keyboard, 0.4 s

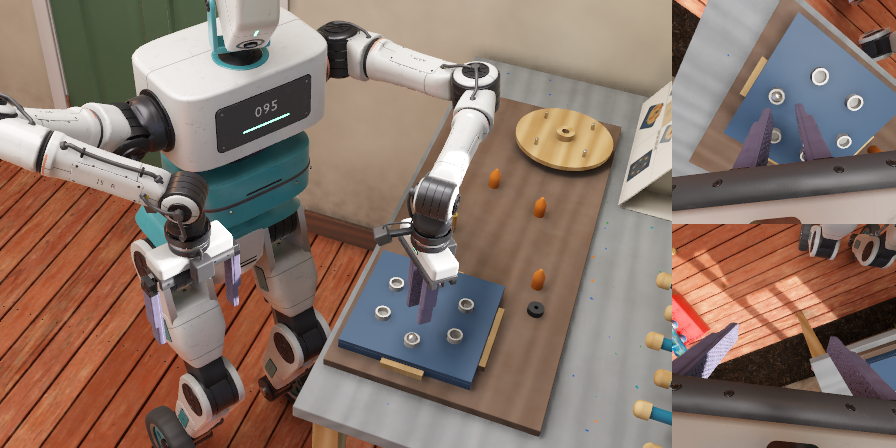R -187 1132 981, 0 100 0, 79 0 61, 128. L 192 1195 1065, 0 100 0, -37 0 93, 32. Base. Camera 1312, 3 68 73, 100 -4 0

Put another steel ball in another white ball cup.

L> d34 r14 w80
